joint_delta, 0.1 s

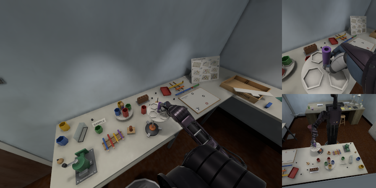R joints -21 39 21 133 19 -72 85, 402 -356 218, 51 29 -81, 50 -87 1, 9, tips 12 24 104, 13 53 105, 5 38 53, -8 35 48, -19 35 43. Torso joints 762. Base. Head -31 42. Camera 122 -46 710, 64 -38 -67, -51 -86 0

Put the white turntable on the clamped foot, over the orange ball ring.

R490496434547441478553491t502516495i502484494m500500501r500500500l500500500 B500500500
